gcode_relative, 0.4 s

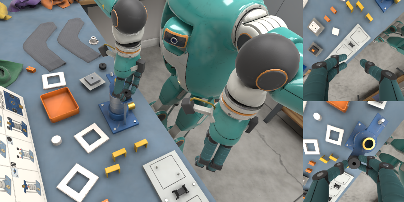R 385 156 175, 0 0 -100, -79 -61 0, 21, tips 0 -20 145, 12 19 146, -12 18 145. L 315 425 242, 0 0 -100, -71 -70 1, 30, tips 0 24 145, 12 -24 147, -12 -24 147. Base. Camera 560 542 629, -38 -55 -75, -88 45 12

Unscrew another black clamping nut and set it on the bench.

T1 G91 G1 X-0.7 Y0.4 Z0.3 A0.1 B0.1 C24.6 S24.4
T1 M100 (thumb) 0.0 -34.1 17.1
T1 M100 (index) 0.0 26.1 10.0
T1 M100 (middle) 0.0 25.2 10.1
T2 G91 G1 X0.0 Y0.0 Z0.0 A0.0 B0.0 C0.0 S30.7
